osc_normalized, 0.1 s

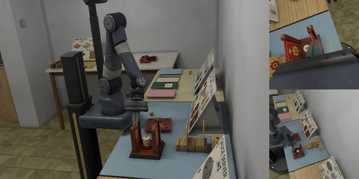R 272 -228 144, 3 -61 -79, -100 -5 0, 1. Base. Camera 695 -1394 777, -31 89 -34, 95 30 -10

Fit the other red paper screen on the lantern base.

[0.000, 0.000, -0.026, 0.000, 0.000, 0.000, 0.99, 0.000, 0.000, 0.000]
